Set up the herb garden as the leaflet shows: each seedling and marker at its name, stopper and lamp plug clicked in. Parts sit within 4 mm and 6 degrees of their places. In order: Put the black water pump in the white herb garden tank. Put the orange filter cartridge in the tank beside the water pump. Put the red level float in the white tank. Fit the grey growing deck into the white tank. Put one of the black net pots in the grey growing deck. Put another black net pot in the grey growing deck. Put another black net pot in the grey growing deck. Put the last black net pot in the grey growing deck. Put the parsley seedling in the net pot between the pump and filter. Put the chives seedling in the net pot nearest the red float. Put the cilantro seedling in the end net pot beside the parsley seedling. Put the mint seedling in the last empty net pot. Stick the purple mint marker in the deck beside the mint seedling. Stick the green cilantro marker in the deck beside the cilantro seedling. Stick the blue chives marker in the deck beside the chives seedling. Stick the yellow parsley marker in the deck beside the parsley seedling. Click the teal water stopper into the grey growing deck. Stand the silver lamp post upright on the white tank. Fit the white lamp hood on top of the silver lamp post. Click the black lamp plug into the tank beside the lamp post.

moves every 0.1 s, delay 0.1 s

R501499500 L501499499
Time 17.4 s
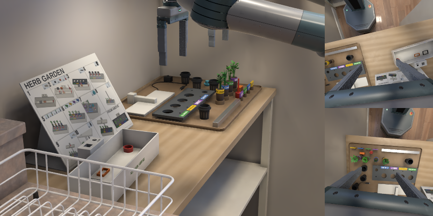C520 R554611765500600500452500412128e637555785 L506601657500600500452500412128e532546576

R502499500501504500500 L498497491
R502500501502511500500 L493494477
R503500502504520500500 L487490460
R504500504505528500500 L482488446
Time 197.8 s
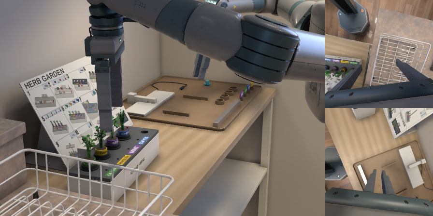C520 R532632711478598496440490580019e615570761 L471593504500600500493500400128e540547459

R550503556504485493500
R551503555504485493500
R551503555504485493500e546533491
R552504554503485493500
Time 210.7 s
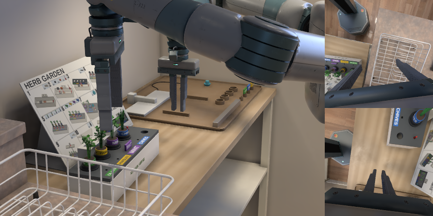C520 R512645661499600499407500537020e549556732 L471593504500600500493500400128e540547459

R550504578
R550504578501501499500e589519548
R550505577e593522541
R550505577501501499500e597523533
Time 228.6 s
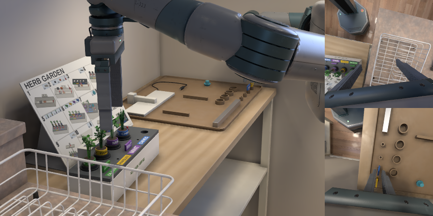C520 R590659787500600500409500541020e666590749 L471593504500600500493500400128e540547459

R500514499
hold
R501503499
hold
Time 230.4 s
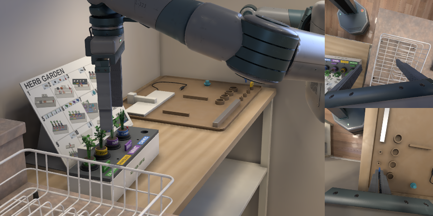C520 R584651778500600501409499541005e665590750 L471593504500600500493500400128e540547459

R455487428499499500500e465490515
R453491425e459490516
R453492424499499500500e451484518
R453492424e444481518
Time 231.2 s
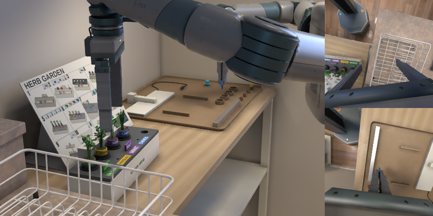C520 R555644734501600502408500539005e635580760 L471593504500600500493500400128e540548459

R452493423498499501500e410468497
R453493424e406466489
R453493423499499501500
R453492424
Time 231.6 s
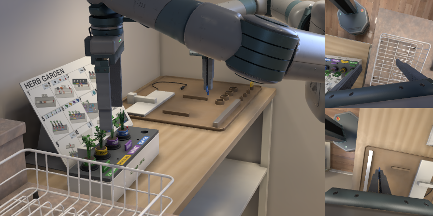C520 R538642706501600501407500538005e606570760 L471593504500600500493500400128e540547459

R452492424499499501500
R452492423
R452493423e412480451
R452493423499499501500e417482446
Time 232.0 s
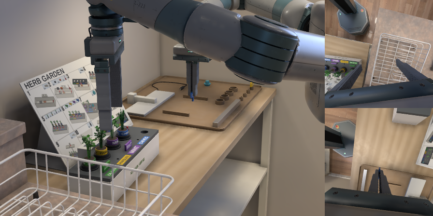C520 R524640685501600502407500537005e575561750 L471593504500600500493500400128e540547459

R452493424e422482439
R452493424499499501500
R452493424499499500500
R452493424499499501500
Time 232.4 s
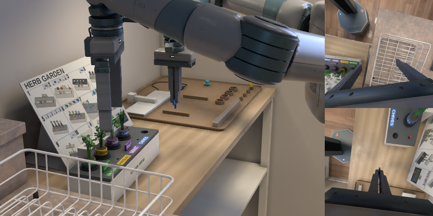C520 R508638660501600501407500536005e549555731 L471593504500600500493500400128e540547459

R452492424499499501500
R452494425e451499425
R453496426499499501500e457501424
R457505433e464506429
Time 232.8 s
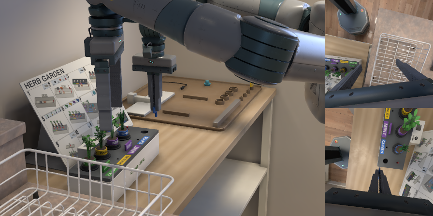C520 R490636632501600501406501535005e530554708 L471593504500600500493500400128e540547459

R463514443
R475525461
R486530479499499502500
R494524493
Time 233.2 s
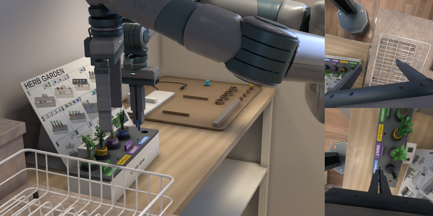C520 R479639615502600501406501535005e520556687 L471593503500600500493500400128e540547459

hold
hold
R501500501500500500500
hold
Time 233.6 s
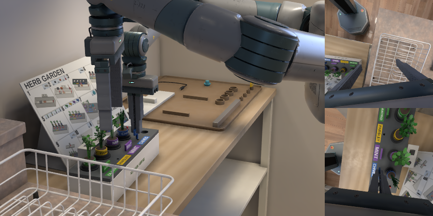C520 R477645613500600500406500534005e519560685 L471593504500600500493500400128e540547459

hold
R502501501
R503502502500501500500
R503504502
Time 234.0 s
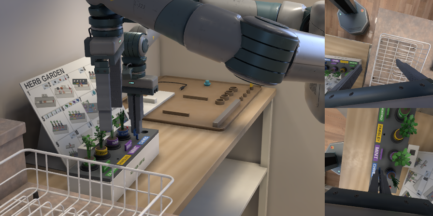C520 R477646613500600501406500534005e519560685 L471593504500600500493500400128e540547459

R502504501
hold
hold
hold
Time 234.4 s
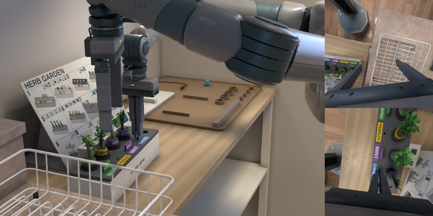C520 R478647613501600501406500535005e518561685 L471593504500600500493500400128e540547459

R501499501
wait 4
R502499502
hold
hold
hold
R501504502
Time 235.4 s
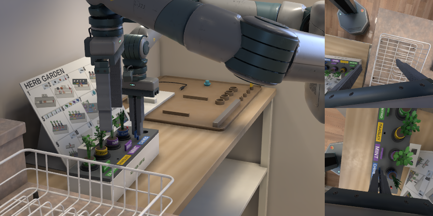C520 R478647613500600501406500534005e519561686 L471593504500600500493500400128e540547459

R501509502
R501511502
R502510501
R502506501
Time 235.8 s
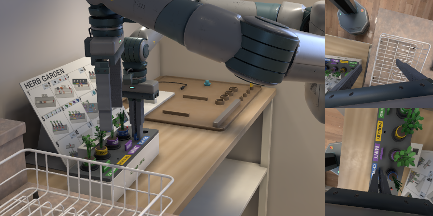C520 R478650613500600501406500534005e518562685 L471593504500600500493500400128e540547459

hold
hold
R502501501500500500510
R502500501
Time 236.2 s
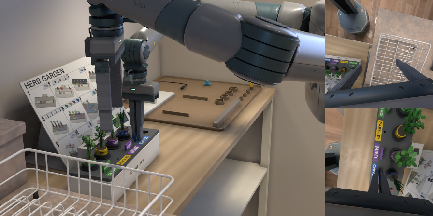C520 R478650613500600501406500535005e518563685 L471593504500600500493500400128e540547459

hold
hold
R501498501
hold
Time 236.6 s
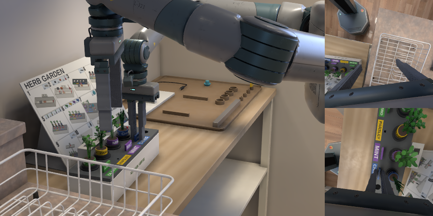C520 R478651613500600501406500535015e518563685 L471593504500600500493500400128e540547459

hold
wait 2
R503484503
R506472508500500500505
R516469524
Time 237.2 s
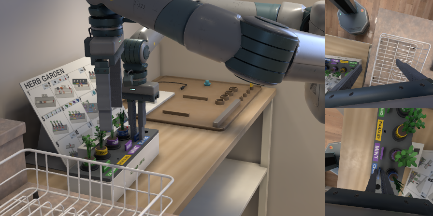C520 R478650613500600501406500534015e518563686 L471593504500600500493500400128e540547459

R528479543
R539491560500501500500e528490560
R544498570e536495569
R547502574e541498569
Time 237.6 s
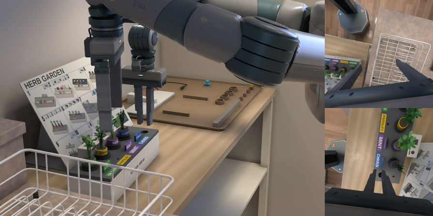C520 R485642624500600501406499535020e524557698 L471593504500600500493500400128e540547459

R549503575500501499500e548502571
R549504575e553505569
R550504575500501499500e558506565
R549504576
